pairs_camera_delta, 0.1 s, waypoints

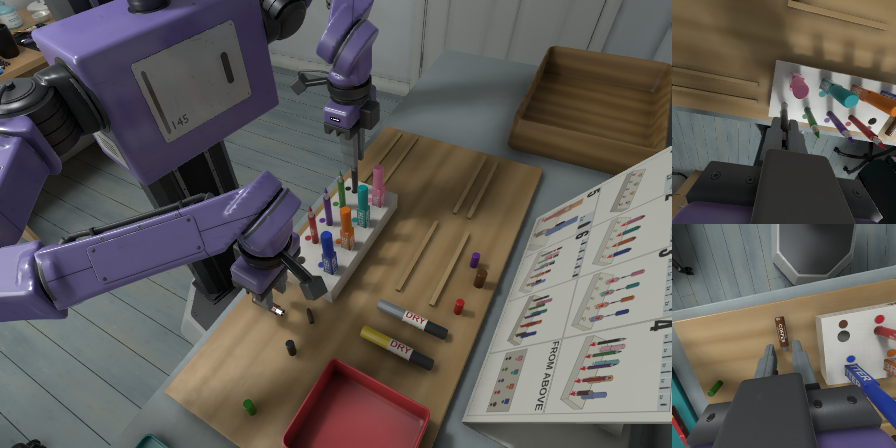R -102 108 641, -8 59 80, 51 -67 54, 24. L 31 -124 744, 7 66 75, -51 67 -54, 11. Base. Camera 610, -7 -66 -74

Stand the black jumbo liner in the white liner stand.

R: position x=+0 y=+0 z=+0 rotation rx=+0.1 ry=+0.6 rz=+0.1 | L: position x=+1 y=+5 z=+5 rotation rx=+0.0 ry=+0.4 rz=+0.4 grip=-11 | base forward=+0 left=+0 turn_left=+0.0
